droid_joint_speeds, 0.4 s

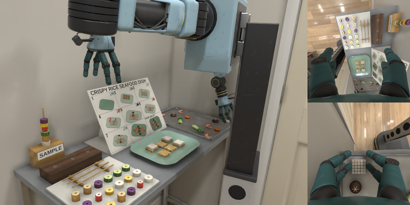R joints -27 92 -59 90 106 -30 -91, 12 -524 52, -41 11 -91, 25 97 0, 32, tips 19 -24 131, 19 25 131, -19 26 131, -19 -25 131. L joints 92 74 -84 136 -84 95 40, 341 239 391, 0 0 -100, 93 -36 0, 112, tips 19 66 131, 19 -66 131, -19 -66 131, -19 66 131. Torso joints 906. Base. Camera -134 899 560, 38 -87 -30, -91 -41 4

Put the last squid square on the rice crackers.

[0.04, 0.09, 0.15, 0.62, -0.48, -0.01, 1.28, 0.71, 0.000, 0.000, 0.000, 0.000, 0.000, 0.000, 0.000, -0.003, -0.001, 0.000, 0.004, -0.003, 0.00, 0.00, 0.00, 0.00, 0.00, 0.00, 0.00, 0.00, 0.000, 0.000, 0.000, 0.000, 0.000, 0.000, 0.000, 0.000, 0.000, 0.000, 0.000, 0.000, 0.000, 0.000, 0.000, 0.000]
